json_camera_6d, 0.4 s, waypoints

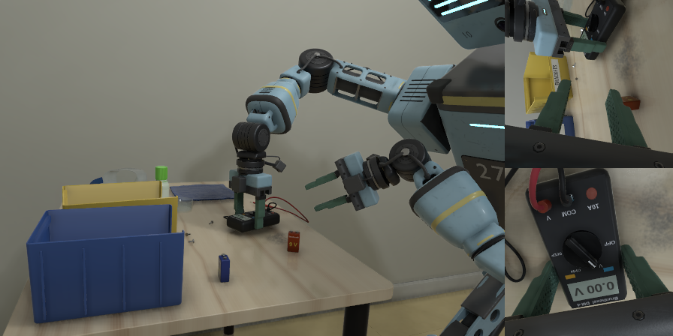R -9 129 972, -3 99 17, 64 15 -75, 67. L 139 62 853, -83 37 42, 39 92 -2, 40. Camera 1047, 4 -98 -18
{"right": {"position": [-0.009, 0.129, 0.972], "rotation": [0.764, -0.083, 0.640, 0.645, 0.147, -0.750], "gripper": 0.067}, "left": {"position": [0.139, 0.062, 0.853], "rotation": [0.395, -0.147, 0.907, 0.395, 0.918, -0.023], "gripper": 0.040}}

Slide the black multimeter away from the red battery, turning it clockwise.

{"right": {"position": [-0.023, 0.134, 0.981], "rotation": [0.856, -0.059, 0.513, 0.516, 0.164, -0.841], "gripper": 0.057}, "left": {"position": [0.140, 0.062, 0.853], "rotation": [0.395, -0.147, 0.907, 0.395, 0.919, -0.023], "gripper": 0.040}}
